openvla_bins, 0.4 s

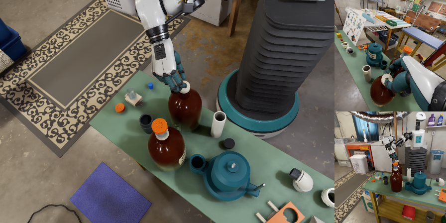R 47 -96 671, 49 49 73, -14 86 -48, 19, tips 16 32 123, 24 65 125, 6 67 125, -10 40 66, -21 39 59. Base. Camera 817, -11 -47 -88

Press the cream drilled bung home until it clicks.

128 127 128 138 87 147 33 128 131 128 128 125 128 128 126 128 128 128 128 128 128 128 128 128 128
